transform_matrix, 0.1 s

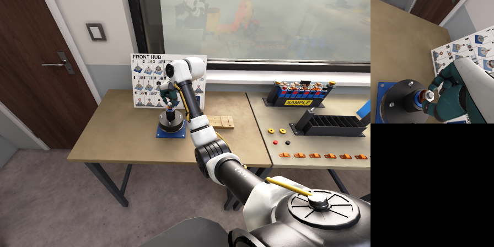R 614 -239 174, 0 0 -100, 87 49 0, 9, tips 15 30 125, 15 64 125, 6 43 74, -10 40 66, -22 39 59. Base. Head -27 46. Camera 70 -40 653, 61 -31 -73, -45 -89 0
matrix: -0.492 0.871 0.002 0.614 0.871 0.492 0.003 -0.239 0.002 0.003 -1.000 0.174; gripper: 0.009; thumb: 0.015 0.030 0.125; index: 0.015 0.064 0.125; middle: 0.006 0.043 0.074; ring: -0.010 0.040 0.066; little: -0.022 0.039 0.059
base: 0.000 0.000 0.000
head: -0.472 0.804

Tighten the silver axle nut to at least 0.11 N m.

matrix: -0.489 0.873 -0.001 0.614 0.873 0.489 0.006 -0.239 0.006 0.002 -1.000 0.174; gripper: 0.003; thumb: 0.015 0.032 0.125; index: 0.016 0.059 0.125; ring: -0.010 0.040 0.065; little: -0.021 0.040 0.059
